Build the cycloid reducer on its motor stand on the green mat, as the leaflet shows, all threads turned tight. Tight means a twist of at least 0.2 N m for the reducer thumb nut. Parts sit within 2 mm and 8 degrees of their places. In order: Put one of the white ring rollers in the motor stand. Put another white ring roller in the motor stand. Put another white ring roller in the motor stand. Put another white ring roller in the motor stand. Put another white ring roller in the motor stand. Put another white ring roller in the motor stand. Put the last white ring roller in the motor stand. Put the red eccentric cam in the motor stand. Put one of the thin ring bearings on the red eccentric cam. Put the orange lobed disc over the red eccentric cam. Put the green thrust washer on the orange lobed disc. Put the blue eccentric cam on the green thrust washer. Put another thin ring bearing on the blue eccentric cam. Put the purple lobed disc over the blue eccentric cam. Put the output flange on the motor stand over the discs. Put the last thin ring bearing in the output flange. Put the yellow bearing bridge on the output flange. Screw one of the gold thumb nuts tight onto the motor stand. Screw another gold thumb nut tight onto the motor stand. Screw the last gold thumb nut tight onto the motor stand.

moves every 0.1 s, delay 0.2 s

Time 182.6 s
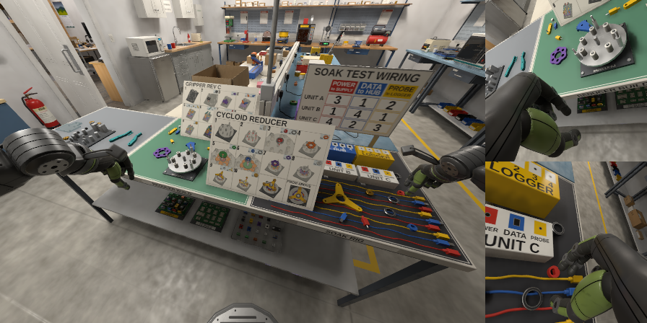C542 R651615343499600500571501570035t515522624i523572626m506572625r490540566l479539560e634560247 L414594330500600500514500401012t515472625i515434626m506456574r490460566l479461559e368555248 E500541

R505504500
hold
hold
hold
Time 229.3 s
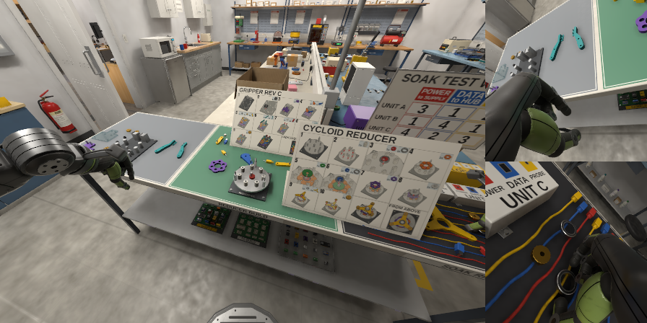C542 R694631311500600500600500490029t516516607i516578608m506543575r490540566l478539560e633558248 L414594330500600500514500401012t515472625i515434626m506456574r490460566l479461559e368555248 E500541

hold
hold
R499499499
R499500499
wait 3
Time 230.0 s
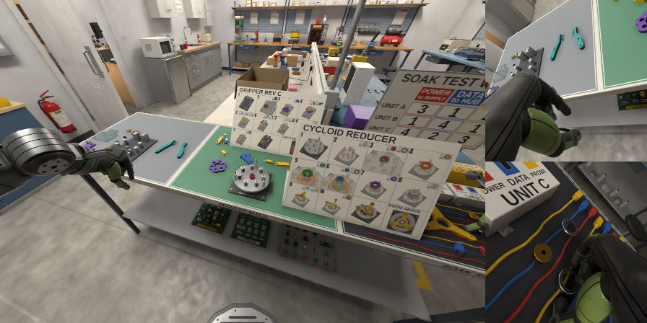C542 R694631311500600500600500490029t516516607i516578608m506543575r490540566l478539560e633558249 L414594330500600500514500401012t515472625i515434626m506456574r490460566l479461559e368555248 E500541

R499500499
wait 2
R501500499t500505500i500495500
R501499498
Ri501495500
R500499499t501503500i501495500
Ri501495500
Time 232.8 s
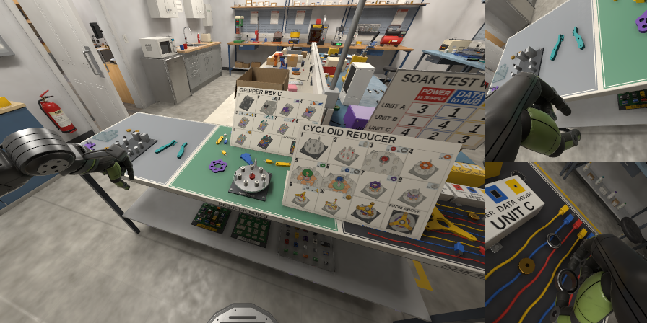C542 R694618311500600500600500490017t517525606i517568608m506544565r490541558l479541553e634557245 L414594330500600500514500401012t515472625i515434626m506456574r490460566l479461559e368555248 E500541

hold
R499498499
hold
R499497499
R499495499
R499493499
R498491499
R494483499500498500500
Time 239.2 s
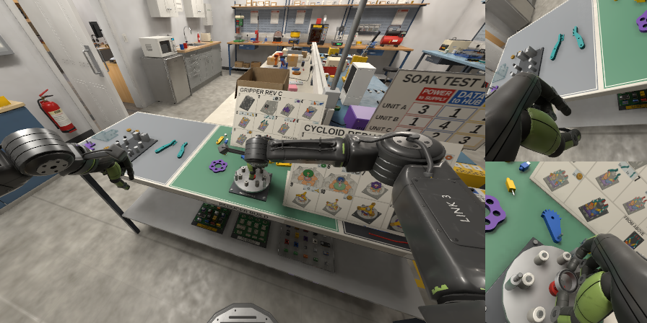C542 R511615362496600504522497598017t517525606i517568608m506544565r490542557l479541553e579553309 L415594330500600500514500401012t515472625i515434626m506456574r490460566l479461559e369555247 E500541

R502503498502500502500
R502505499
R502506499501500500500
R502504499501500500500
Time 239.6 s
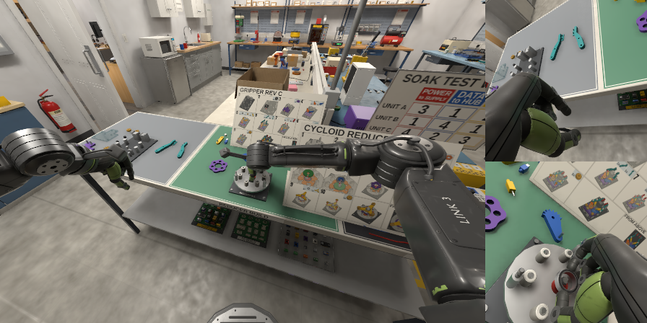C542 R511617362494599508522494597017t517525606i517568608m506544565r490542557l479541553e580555308 L415594330500600500514500401012t515472625i515434626m506456574r490460566l479461559e369555247 E500541

hold
hold
hold
hold
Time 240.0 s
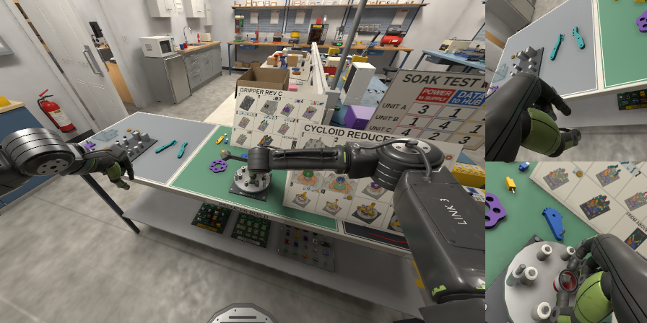C542 R511619362494599509522493597017t517525606i517568608m506544565r490542557l479541553e581556308 L415594330500600500514500401012t515472625i515434626m506456574r490460566l479461559e369555247 E500541

R501500499
R500501498
R500502498
R501501499
R502501500
hold
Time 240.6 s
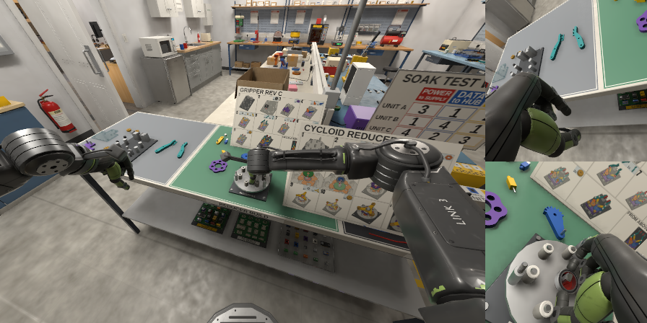C542 R511620361494599509522493597017t517525606i517568608m506544565r490542557l479541553e581557308 L415594330500600500514500401012t515472625i515434626m506456574r490460566l479461559e369555247 E500541

R501500499
R501501499
hold
hold
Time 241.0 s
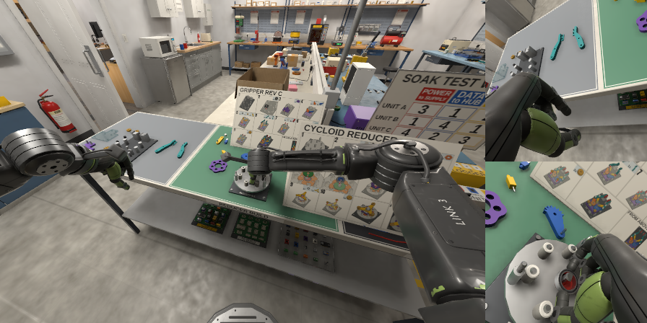C542 R511620362494599509522493597017t517525606i517568608m506544565r490542557l479541553e581557308 L415594330500600500514500401012t515472625i515434626m506456574r490460566l479461559e369555247 E500541

hold
hold
hold
hold
hold
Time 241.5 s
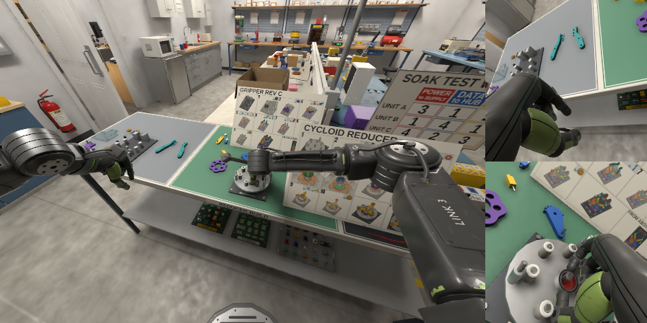C542 R511621362494599509522493597017t517525606i517568608m506544565r490542557l479541553e581557308 L415594330500600500514500401012t515472625i515434626m506456574r490460566l479461559e369555247 E500541

hold
hold
hold
R501500499
R501501499
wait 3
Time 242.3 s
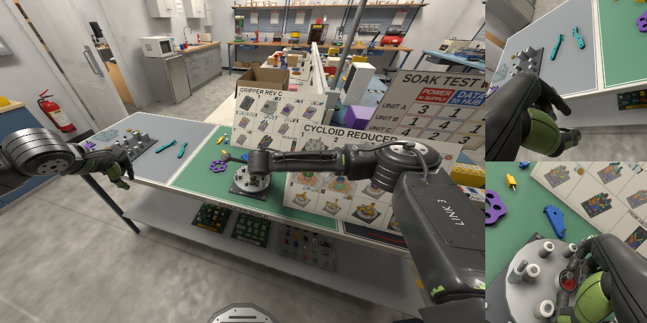C542 R511621362493599509522493597017t517525606i517568608m506544565r490542557l479541553e581557308 L415594330500600500514500401012t515472625i515434626m506456574r490460566l479461559e369555247 E500541

hold
Rt500501500i500497499
Rt500501500i500499500
Rt500498500i500502500
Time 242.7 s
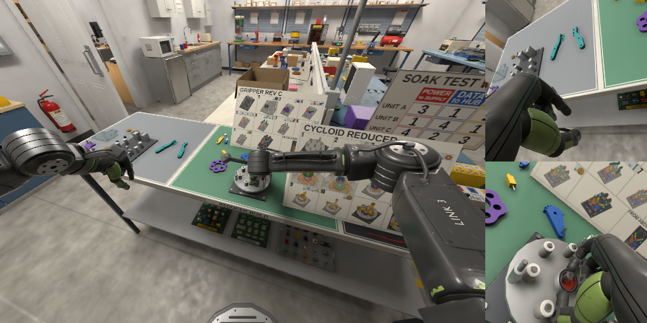C542 R511621362494599509522493597017t517525606i517568608m506544565r490542557l479541553e581557308 L415594330500600500514500401012t515472625i515434626m506456574r490460566l479461559e369555247 E500541

Rt500496500i500504500
Rt500495501i500504500
Rt499497500
Ri500503500
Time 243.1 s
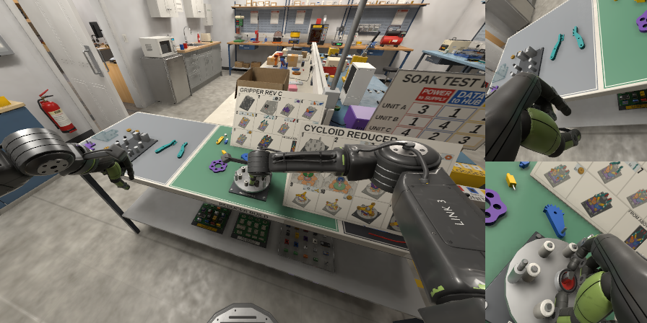C542 R511621362494599509522493597020t517522607i517570608m506544565r490542557l479541553e581558308 L415594330500600500514500401012t515472625i515434626m506456574r490460566l479461559e369555247 E500541

hold
Ri500502500
hold
hold
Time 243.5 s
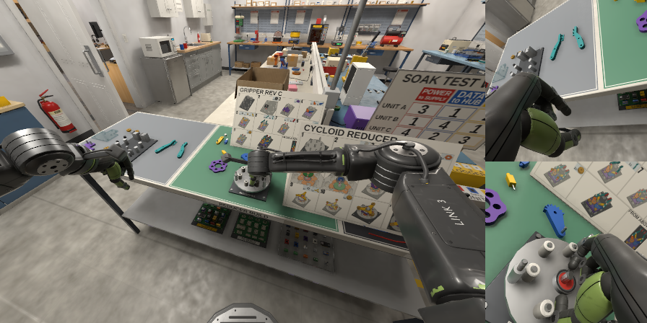C542 R511621362494599509522493597024t516520607i517573608m506544565r490542557l479541553e581558308 L415594330500600500514500401012t515472625i515434626m506456574r490460566l479461559e369555247 E500541

Lt500507500i500493500
Lt500519500i500481500
Lt500530500i500470500
Lt500528500i500473500
Li500483499
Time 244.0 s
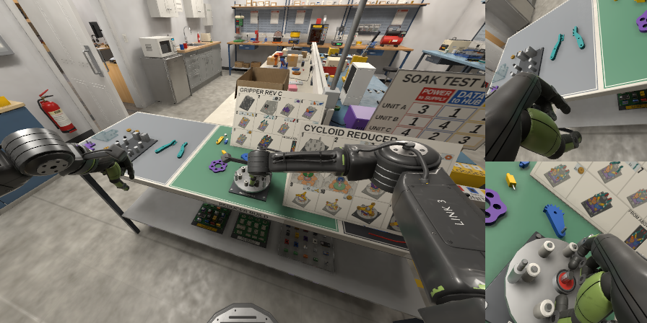C542 R511621362493599509522493597024t516520607i517573608m506544565r490542557l479541553e581558308 L415594330500600500514500401021t515478625i515428626m506456574r490460566l479461559e369555247 E500541

hold
R501495499500498500500 L503498501
R503484497500495500500e508487497 L511495506500499500500
R506470494499491500500 L520491513
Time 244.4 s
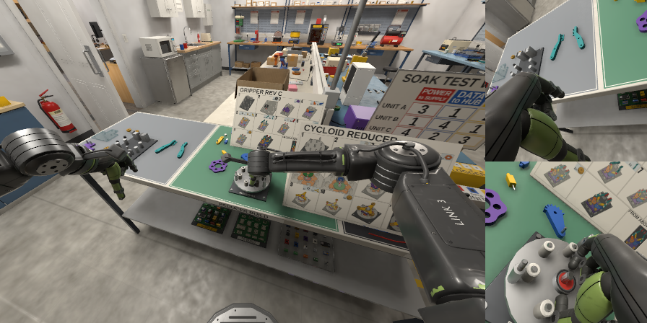C542 R511621362493599509522493597024t516520607i517573608m506544565r490542557l479541553e581558308 L415594330500600500514500401063t515506625i515400626m506456574r490460566l479461559e369555247 E500541

R509458491499487499500m500499502r500500502l500500502 L528488520500498500500
R511452489499484499500m500499505l500499504 L534487524
R511449489499483499500m500499507r500498506e523472485 L537485526500498501500
R514450487499485499500t500501500m500500506r500499505l500500503 L536485525500497501500
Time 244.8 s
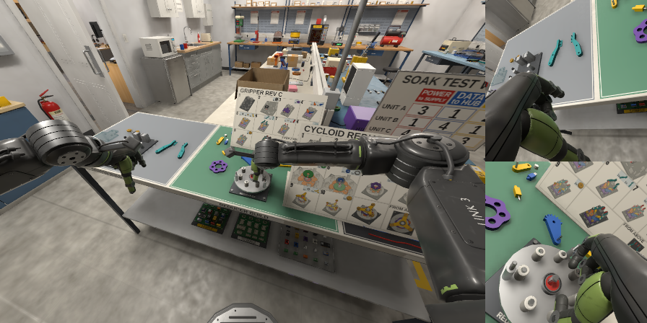C542 R514610359493600507509493599024t516520607i517574608m506544565r490542558l479541553e587551306 L422592336501600500516500401063t515506625i515400625m506456574r490460566l479461559e372554258 E500541

R522457483499489499500m500500505r499500504l500500502 L536485525501497500500
R533468479499495499500r500500502l500500502 L536485525501498500500
R542484477499501499500r500500502 L534487524500498500500e529489534
R547496476499506499500 L531488522500498500500
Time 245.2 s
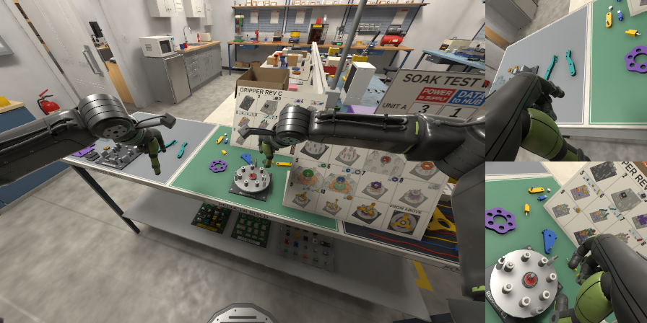C542 R520589353494600505487494599023t516520607i517574608m506543572r490541563l478540557e598540298 L437585347500600500520500402063t515506625i515400625m506456574r490460566l479461559e382551278 E500541

R549502476499508499500l501500501e534504468 L525489518
R548503477499509499500e532504466 L518492511501499500500
R547504476499510499500l500499501e530507464 L508496505
R547503476499510499500
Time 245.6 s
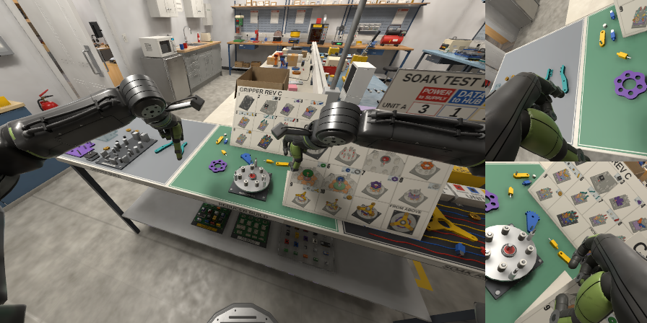C542 R539585343495600504493495600023t516521607i517574608m506543574r490541565l478540559e613540284 L450581357500600499522499402063t515506625i515400625m506456574r490460566l479461559e393547291 E500541

R547503476499509499500r500499501
R548504476499509499500
R548504477499510499500l501500500
R547503477499509499500
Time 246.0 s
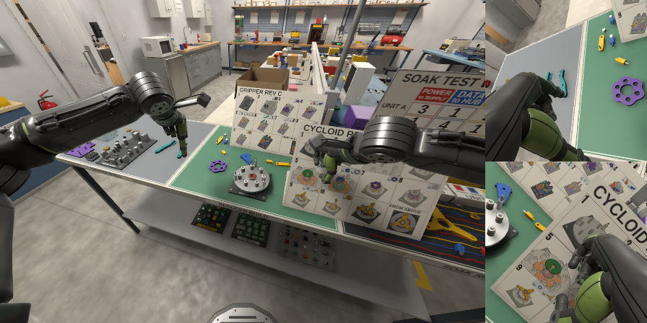C542 R560588334496600504508496600023t516521607i517574608m506543574r490541566l478539560e626545267 L452580359500600500523500403063t515506625i515400625m506456574r490460566l479461559e395547293 E500541

R546503477498507499500
R547503477498506499500
R548504478498504498500
R547503479499503498500
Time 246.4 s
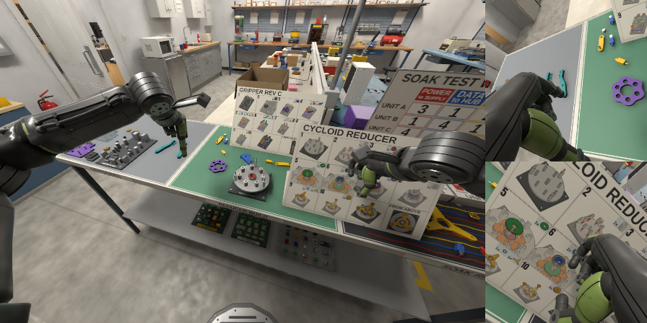C542 R581590324497600503521497598023t516521607i517574608m506543574r490540566l479539560e634552246 L452580359500600500523500403063t515506625i515400625m506456574r490460566l479461559e395547293 E500541

R543502481499502499500e497518462
R538502483499501499500
R529501487499500499500
R518501491499500499500
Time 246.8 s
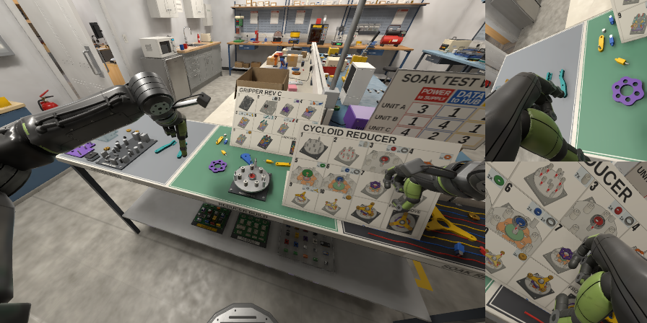C542 R602591315499600501525499597023t516521607i517574608m506543574r490540566l479539560e635560226 L452580360500600500523500403063t515506625i515400625m506456574r490460566l479461559e395547293 E500541

R508500495
hold
hold
hold
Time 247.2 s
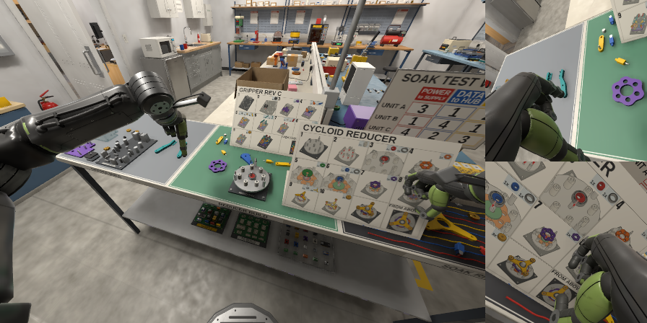C542 R611592311500600500525500597023t516521607i517574608m506543574r490540566l479539560e633563219 L452580360500600500523500403063t515506625i515400625m506456574r490460566l479461559e395547293 E500541

hold
R498498499
R497498499 L499498499
R497498499 L498498499
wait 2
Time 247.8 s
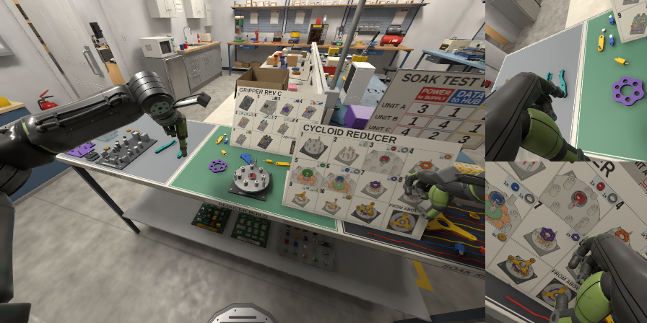C542 R611592311500600500526500597023t516521607i517574608m506543574r490540566l479539560e633563219 L452580360500600500523500403063t515506625i515400625m506456574r490460566l479461559e395547293 E500541

hold
B501500498
B504500491
B508500481
B513499471
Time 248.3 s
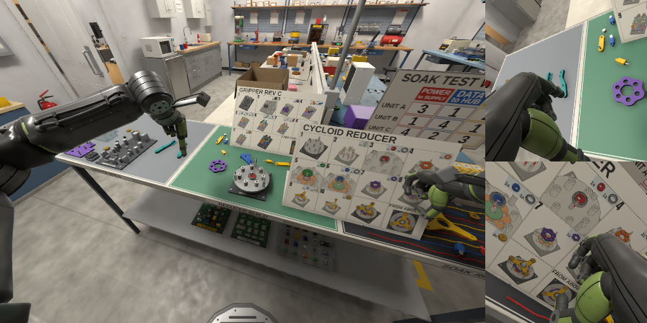C542 R611592311500600500526500597023t516521607i517574608m506543574r490540566l479539560e633563219 L452579360500600500523500403063t515506625i515400625m506456574r490460566l479461559e395547293 E500541

L500500501 B517499461
B521499452
B525499445
B528498437
